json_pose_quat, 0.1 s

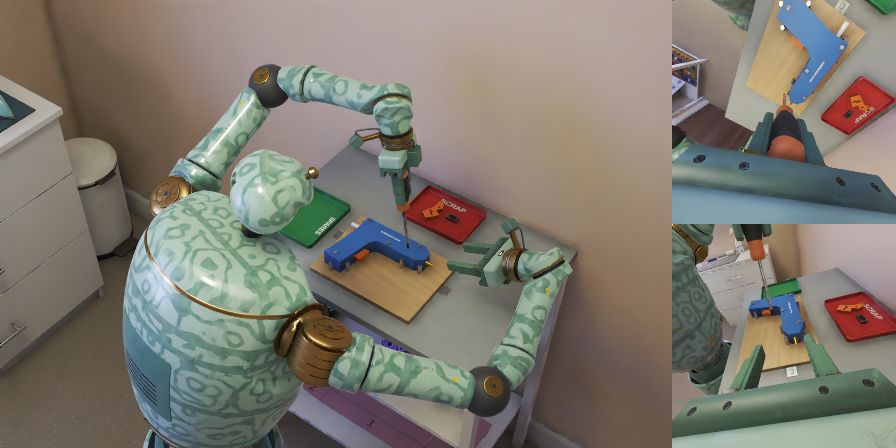R 566 -165 123, -24 88 -41, 96 27 -1, 56. L 517 -25 231, -1 -23 -97, 85 51 -13, 30. Base. Camera -444 -1041 1514, 43 56 -70, 79 -61 0
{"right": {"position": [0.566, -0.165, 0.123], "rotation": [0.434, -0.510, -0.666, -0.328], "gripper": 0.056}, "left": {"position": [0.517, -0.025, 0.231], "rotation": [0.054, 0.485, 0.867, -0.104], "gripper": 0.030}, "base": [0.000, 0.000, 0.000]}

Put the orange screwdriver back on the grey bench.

{"right": {"position": [0.566, -0.164, 0.123]}, "left": {"position": [0.501, -0.022, 0.232], "rotation": [0.095, 0.620, 0.768, -0.129], "gripper": 0.000}}
